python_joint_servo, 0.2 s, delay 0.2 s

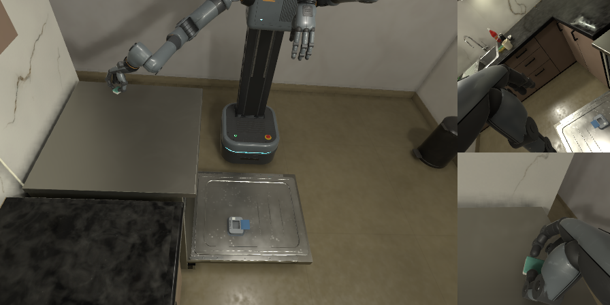R joints 24 51 1 61 9 -90 117, 518 -725 899, 31 -17 -93, -61 -79 -6, 10, tips 17 27 108, 25 63 109, 6 45 64, -13 42 57. L joints 107 44 -70 75 -101 85 -126, 605 -24 1210, 0 0 -100, -100 0 0, 96, tips 17 13 122, 29 -106 123, 6 -107 125, -18 -107 121. Torso joints 642. Camera 1538 -320 1720, -64 8 -76, 2 100 9
right.servo_j([0.420, 0.896, 0.013, 1.058, 0.150, -1.571, 2.047])
right.gripper.move(0.010)
right.move_thumb(0.017, 0.027, 0.108)
right.move_index(0.025, 0.063, 0.109)
right.move_middle(0.006, 0.045, 0.064)
right.move_ring(-0.013, 0.042, 0.057)
left.servo_j([1.876, 0.765, -1.220, 1.304, -1.759, 1.488, -2.191])
left.gripper.move(0.096)
left.move_thumb(0.017, 0.013, 0.122)
left.move_index(0.029, -0.106, 0.123)
left.move_middle(0.006, -0.107, 0.125)
left.move_ring(-0.018, -0.107, 0.121)
torso.move(0.642)

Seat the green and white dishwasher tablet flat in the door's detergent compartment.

right.servo_j([0.336, 0.830, -0.002, 1.324, 0.150, -1.572, 1.920])
right.gripper.move(0.000)
right.move_thumb(0.018, 0.031, 0.106)
right.move_index(0.025, 0.056, 0.106)
left.servo_j([1.876, 0.765, -1.220, 1.305, -1.759, 1.488, -2.191])
